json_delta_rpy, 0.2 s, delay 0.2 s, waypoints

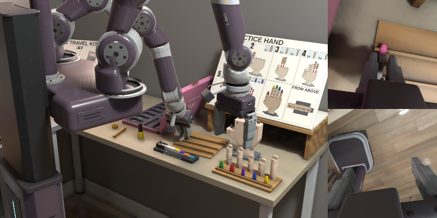R 284 -385 1012, 0 0 -100, 0 -100 0, 94. L 478 42 812, 45 19 -87, 39 -92 0, 18. Base. Camera -478 -1083 1494, 56 74 -37, 80 -61 -1

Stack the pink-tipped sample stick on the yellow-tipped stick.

{"right": {"position": {"x": -0.2, "y": -0.4, "z": -0.1}, "rotation": {"roll": -0.1, "pitch": -0.1, "yaw": 0.0}}, "left": {"position": {"x": -1.8, "y": -0.1, "z": 2.7}, "rotation": {"roll": 0.0, "pitch": 0.0, "yaw": -0.3}, "grip": 0.00}, "base": {"forward": 0.2, "left": -0.3, "turn_left": 0.0}}
